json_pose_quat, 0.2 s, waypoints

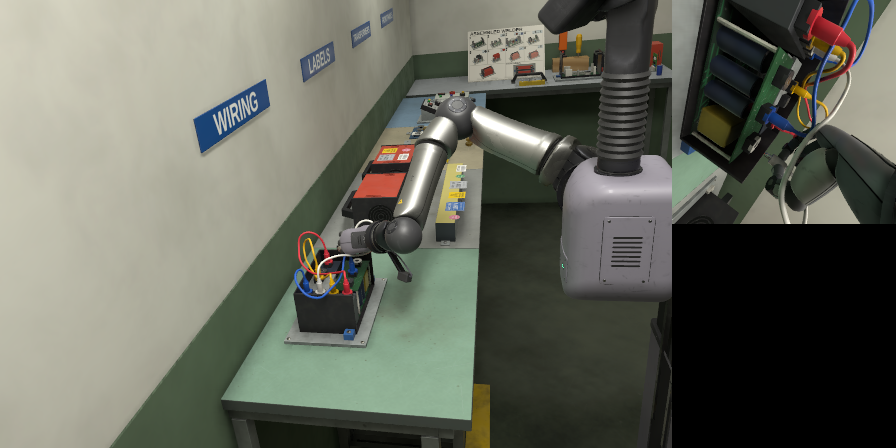R 535 -160 974, 22 -89 -41, 97 24 0, 2, tips 15 28 91, 16 46 92, 6 38 52, -9 37 46. Base. Camera 236 927 1523, 27 -87 -40, -96 -24 -12
{"arm": {"position": [0.535, -0.160, 0.974], "rotation": [0.428, 0.518, 0.660, -0.336], "gripper": 0.002, "thumb": [0.015, 0.028, 0.091], "index": [0.016, 0.046, 0.092], "middle": [0.006, 0.038, 0.052], "ring": [-0.009, 0.037, 0.046]}, "base": [0.000, 0.000, 0.000]}

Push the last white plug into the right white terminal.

{"arm": {"position": [0.535, -0.160, 0.970], "rotation": [0.427, 0.517, 0.661, -0.336], "gripper": 0.000, "thumb": [0.016, 0.039, 0.085], "index": [0.018, 0.034, 0.085], "middle": [0.006, 0.038, 0.053], "ring": [-0.009, 0.036, 0.047]}}
